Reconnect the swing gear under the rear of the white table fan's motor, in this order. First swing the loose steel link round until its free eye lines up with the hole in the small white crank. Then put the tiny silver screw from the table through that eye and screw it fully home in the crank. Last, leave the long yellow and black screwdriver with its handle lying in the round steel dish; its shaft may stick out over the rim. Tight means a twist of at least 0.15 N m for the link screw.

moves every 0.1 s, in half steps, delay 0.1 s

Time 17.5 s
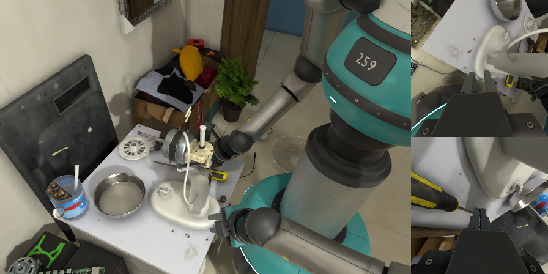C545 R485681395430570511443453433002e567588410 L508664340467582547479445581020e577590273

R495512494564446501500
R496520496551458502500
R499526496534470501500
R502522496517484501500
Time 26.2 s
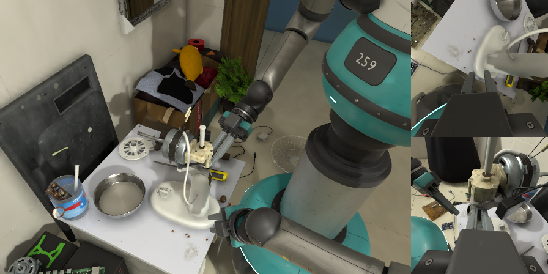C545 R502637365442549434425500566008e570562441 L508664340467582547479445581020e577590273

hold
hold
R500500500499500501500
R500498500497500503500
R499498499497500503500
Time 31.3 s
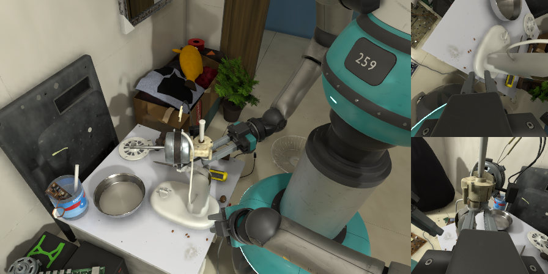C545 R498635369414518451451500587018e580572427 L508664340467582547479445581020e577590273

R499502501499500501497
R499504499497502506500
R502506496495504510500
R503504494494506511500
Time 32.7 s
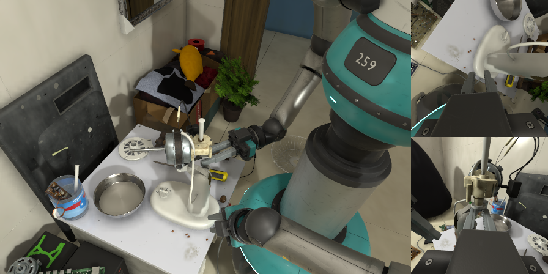C545 R498636368412507454454500589015e579577423 L508664340467582547479445581020e577590273

hold
hold
hold
R500500500500498500500
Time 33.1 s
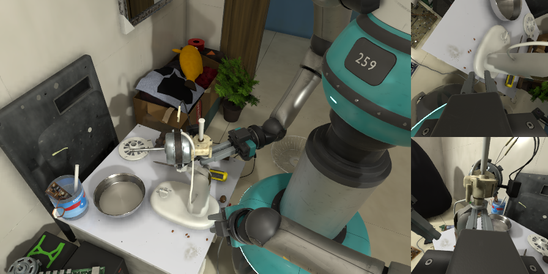C545 R498636368412507454454500589008e579577423 L508664340467582547479445581020e577590273

R500500500500484500500
R500500500500470500500
R501500499500462500500
R501500499500462500500
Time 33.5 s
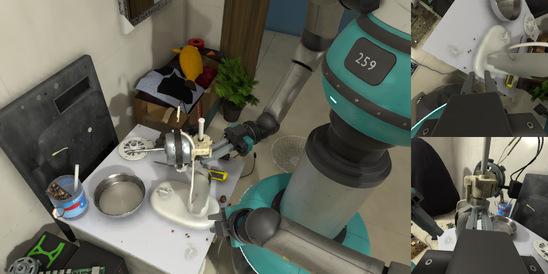C545 R498636368420507441441500581008e573575428 L508664340467582547479445581020e577590273

R501500499500462500500
R501500499500462500500
R501500499500462500500
R503500500500466500500
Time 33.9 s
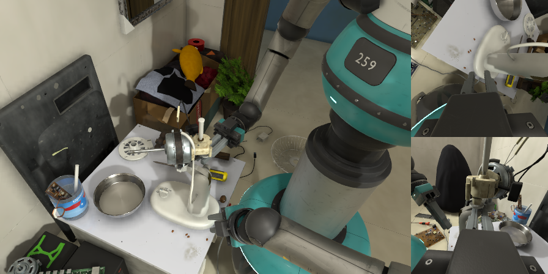C545 R498636368440507420420500560008e558572436 L508664340467582547479445581020e577590273

R501502501500478500500
R501502501500492500510
R500502500500500500507
hold
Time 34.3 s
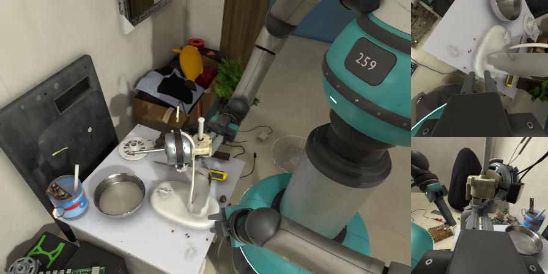C545 R498636368451507413413500549008e549571438 L508664340467582547479445581020e577590273

R500498500
hold
hold
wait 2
R500498500500500500485
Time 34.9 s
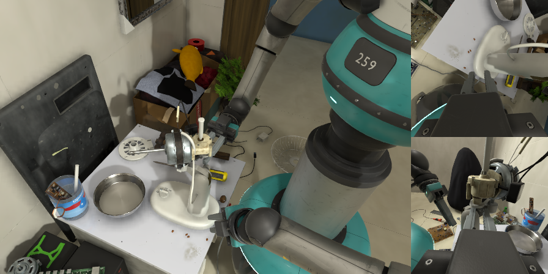C545 R498636368451507413413500549015e550571438 L508664340467582547479445581020e577590273

hold
hold
R500500500
R500500500500498500500
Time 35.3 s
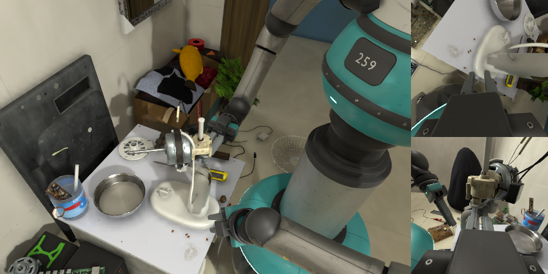C545 R498636368451507413413500549008e550571438 L508664340467582547479445581020e577590273

R500500500500484500500
R500500503501468501500
R500500503501462501500
R500500500500462500500
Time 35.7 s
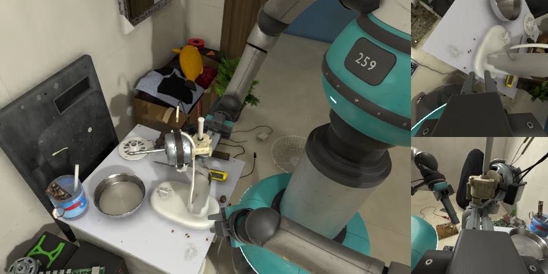C545 R498636368462507408408500538008e544570439 L508664340467582547479445581020e577590273

R501500499500464500500
R503500500500464500500
R503500497500462500500
R503500497500464500500
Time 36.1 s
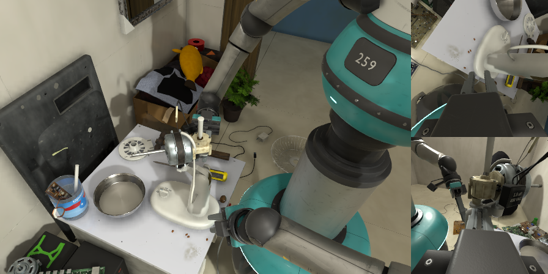C545 R499636369493507401400500507008e533571436 L508664340467582547479445581020e577590273

R501500499500480500500
R501500499500494500510
R501500499500500500507
hold
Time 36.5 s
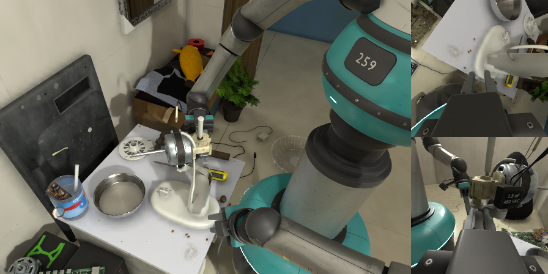C545 R499636368507507400400500493017e527572433 L508664340467582547479445581020e577590273

hold
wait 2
R497500500499528501500
R496500501499558501500
R497502503500568500500
